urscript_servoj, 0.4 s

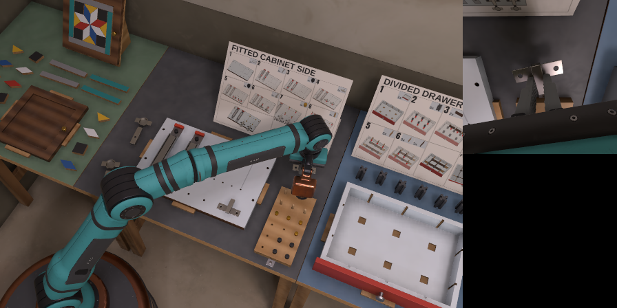R joints 57 30 66 0 84 122, 549 -741 53, 0 0 -100, 2 -100 0, 13. Camera -249 -678 1425, 51 11 -85, 21 -98 -1
servoj([0.9887, 0.5159, 1.1594, 0.0020, 1.4607, 2.1364])
rq_move(225)

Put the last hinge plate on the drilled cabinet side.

servoj([0.9704, 0.3621, 1.3651, 0.0033, 1.4073, 1.5518])
rq_move(255)
